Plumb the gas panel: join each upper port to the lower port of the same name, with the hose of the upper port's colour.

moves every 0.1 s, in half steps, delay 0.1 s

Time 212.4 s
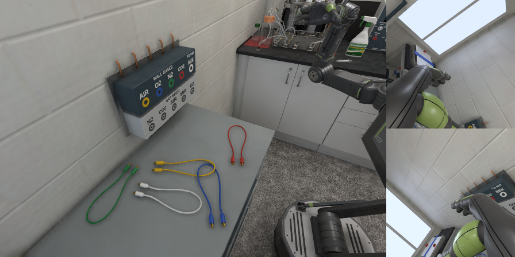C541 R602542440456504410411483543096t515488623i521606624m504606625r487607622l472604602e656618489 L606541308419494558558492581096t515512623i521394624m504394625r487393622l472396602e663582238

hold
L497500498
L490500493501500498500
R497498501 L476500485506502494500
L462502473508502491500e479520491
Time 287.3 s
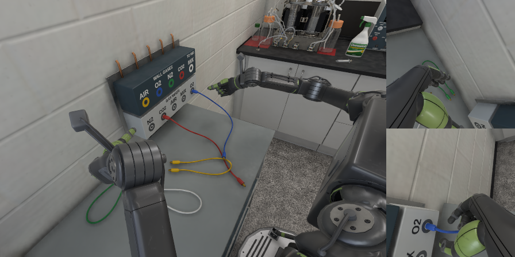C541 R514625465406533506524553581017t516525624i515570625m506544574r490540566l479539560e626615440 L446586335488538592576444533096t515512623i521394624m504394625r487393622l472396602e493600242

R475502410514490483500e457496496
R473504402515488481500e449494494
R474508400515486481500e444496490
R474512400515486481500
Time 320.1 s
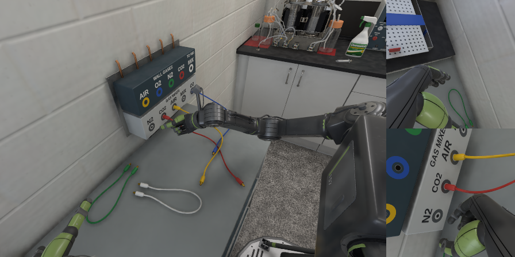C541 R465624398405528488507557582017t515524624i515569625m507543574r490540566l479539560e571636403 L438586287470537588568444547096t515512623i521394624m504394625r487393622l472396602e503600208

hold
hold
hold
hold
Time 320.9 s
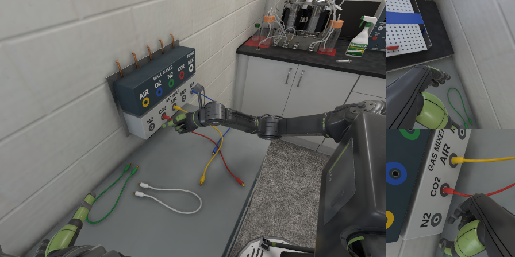C541 R465625400405528488507558581017t515524624i515569625m507543574r490540566l479539560e571635403 L438586289470538588568444547096t515512623i521394624m504394625r487393622l472396602e503600209

R503498481506498494500
R500502467511496490500
R498506456514496485500
R490512449519494481500
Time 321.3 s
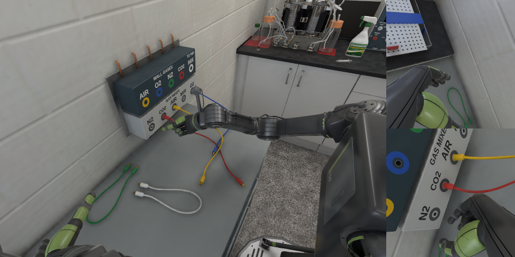C541 R465626394407535489509551585017t515524624i515569625m507543574r490540566l479539560e568634401 L438586289470538588568444547096t515512623i521394624m504394625r487393622l472396602e504600209

R482518443523492479500
R475526443524490477500e459476471
R471530446524490477500e459474471
R471534448525488480500
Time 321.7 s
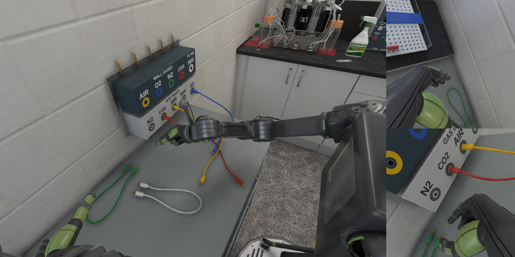C541 R461631383414550490510536593017t515524624i515569625m507543574r490540566l479539560e561631396 L438586289470538588568444547096t515512623i521394624m504394625r487393622l472396602e503600209

R476538449526488481500
R477540447525488483500
R479544448525488483500
R480550449524488485500e473478468
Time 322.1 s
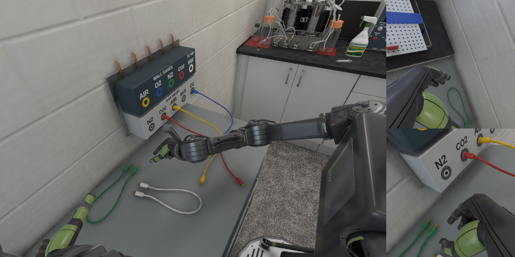C541 R455641372423563493505517599017t515524624i515569625m507543574r490540566l479539560e554628388 L438586289470538588568444547096t515512623i521394624m504394625r487393622l472396602e503600209

R483556456522488488500e474470478
R486556470515492491500e479472481
R490552479510494495500e482478484
R494538491505496496500e487486487
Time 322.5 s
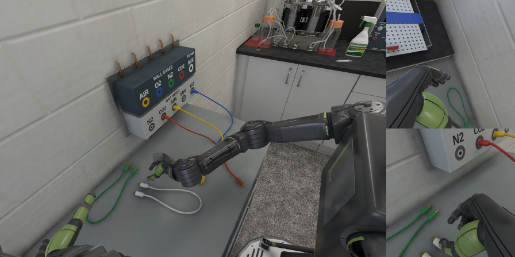C541 R451655363429570498498501600017t515524624i515569625m507543574r490540566l479539560e548622382 L438586289470538588568444547096t515512623i521394624m504394625r487393622l472396602e503600209

R499524497e493492493
R503510499
R503502502500500500500
hold
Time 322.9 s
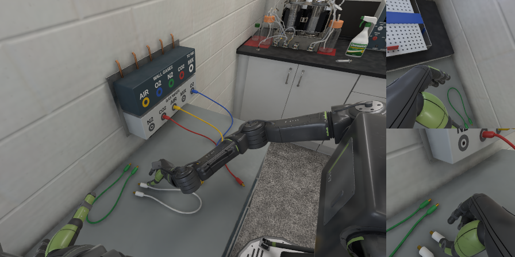C541 R450658362429571498497500600017t515524624i515569625m507543574r490540566l479539560e547622381 L438586289470538588568444547096t515512623i521394624m504394625r487393622l472396602e503600209

hold
R493506500
R484518499
R477528499
R472534499
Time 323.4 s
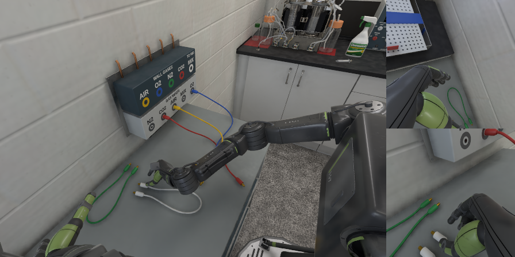C541 R448661362429571498497500600017t515524624i515569625m507543574r490540566l479539560e546622377 L438586289470538588568444547096t515512623i521394624m504394625r487393622l472396602e503600209

R481530500
R494524501
R501516503
R502510501
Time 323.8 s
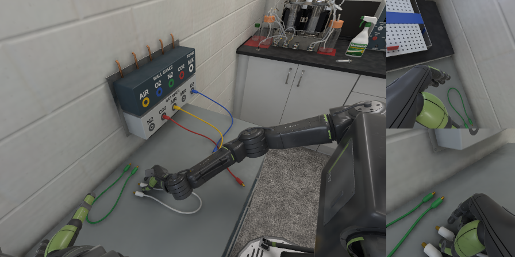C541 R444668363430571498497500600017t515524624i515569625m507543574r490540566l479539560e546623372 L438586289470538588568444547096t515512623i521394624m504394625r487393622l472396602e503600209

R502504501
Rt500505499i500495499l500500499
R503502502500500500500t500513497i501488497m500500497r500501498l500500497
Rt501520495i502481495r500500497l501500497
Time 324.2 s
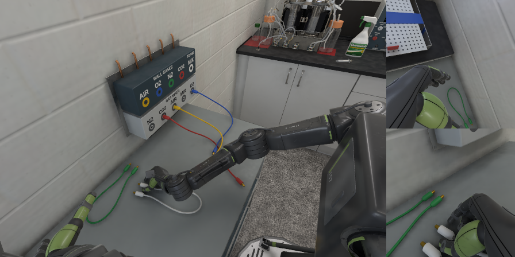C541 R444668363429571498497500600016t516525624i515569625m507543574r490540566l479539560e546623372 L438586289470538588568444547096t515512623i521394624m504394625r487393622l472396602e503600209

Rt501514496i502486496m500500497
Rt499504499i500496499m500500497r500500497l501501497
Rt499500500i500499500m500500497
R503500499t499507498i501493498m500500497r500500497l500500498
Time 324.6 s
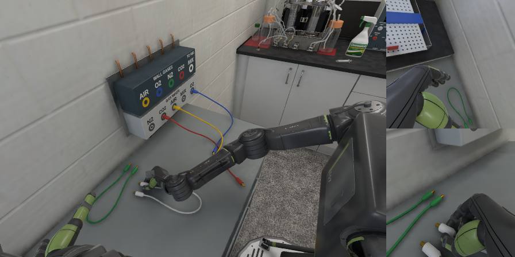C541 R444669363429571498497500600004t517533623i516560623m507543570r491540562l479539556e546624372 L438586289470538588568444547096t515512623i521394624m504394625r487393622l472396602e503600209

R503502499t501516495i503485495m500500497r499500497l500500498
Rm500500497l500500498
Rt500517494i502483494m500500497r500501497l500501498
Rt500517494r500501498l500501498
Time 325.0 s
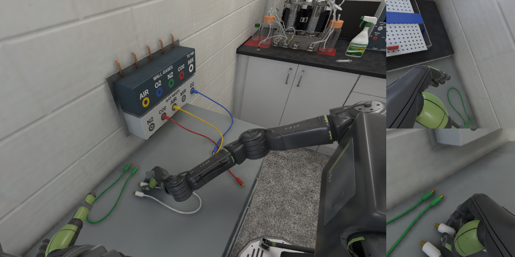C541 R444669362429571498497500600003t517534623i517560624m507543566r490540559l479540553e546624372 L438586289470538588568444547096t515512623i521394624m504394625r487393622l472396602e503600209

Rm500501498
Rr500501499l500501499
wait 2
Rr499501499
R503498502
R503492502
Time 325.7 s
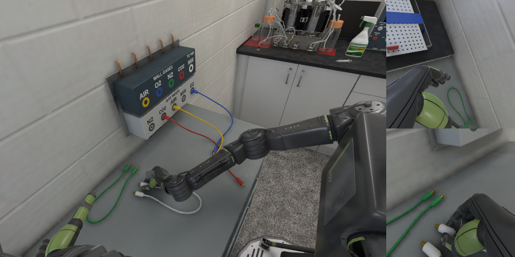C541 R444669363429570498497500600003t516534623i516560624m507544563r490542556l478542551e546624371 L438586289470538588568444547096t515512623i521394624m504394625r487393622l472396602e503600209

R502490501
R503488499t501511497i502489496m500501499r500501500
R504490500t501505499i501495498
hold
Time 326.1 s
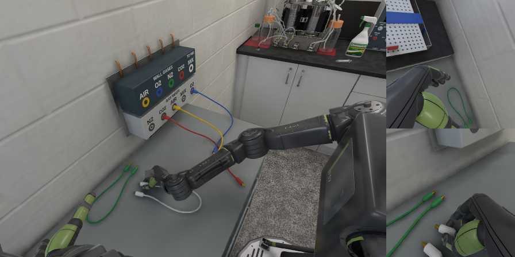C541 R444667363429571498497500600004t515534623i516560624m507545563r490543556l478542551e546623372 L438586289470538588568444547096t515512623i521394624m504394625r487393622l472396602e503600209

hold
Rt501507498i501493498
hold
hold
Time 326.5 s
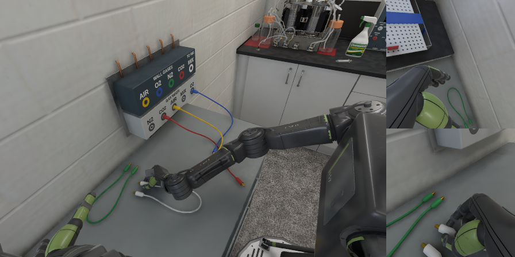C541 R444667363429571498497500600005t515533623i516560624m507545562r490543556l478542551e546623372 L438586289470538588568444547096t515512623i521394624m504394625r487393622l472396602e503600209

hold
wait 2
Rt502506499i501494499
hold
Rt501506499
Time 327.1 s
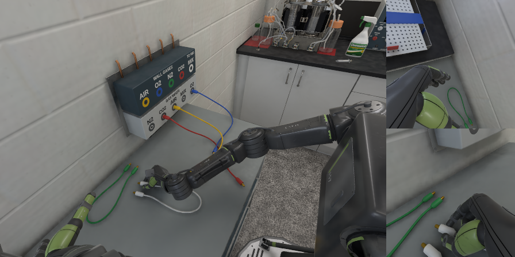C541 R444667363429571498497500600005t516534623i516561625m507545562r490543556l478542551e546623372 L438586289470538588568444547096t515512623i521394624m504394625r487393622l472396602e503600209

Ri501493498
hold
hold
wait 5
R503484499
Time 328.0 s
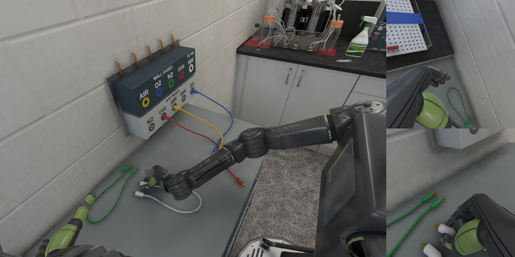C541 R444667363429571498497500600005t516534624i516561625m507545562r490543556l478542551e546623372 L438586289470538588568444547096t515512623i521394624m504394625r487393622l472396602e503600209

R503470499e496484507
R502464501e495480508
R503466502
R503478502
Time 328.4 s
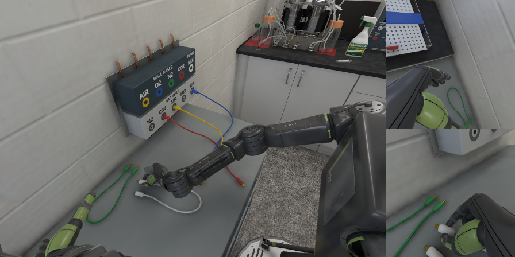C541 R443662362429571498497500600005t516534624i516561625m507545562r490543556l478542551e545620374 L438586289470538588568444547096t515512623i521394624m504394625r487393622l472396602e503600209

hold
hold
hold
R503502499
R503508499
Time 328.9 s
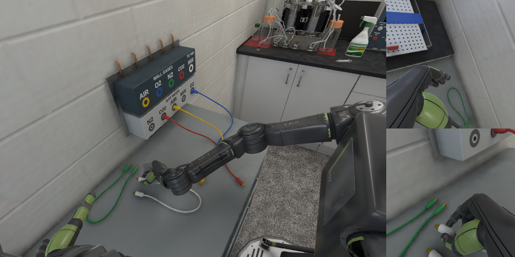C541 R443660363429571498497500600005t516534624i516561625m507545562r490543556l478542551e545620375 L438586289470538588568444547096t515512623i521394624m504394625r487393622l472396602e503600209

R504516500t502507498
R504520500
R503522502
R503522502
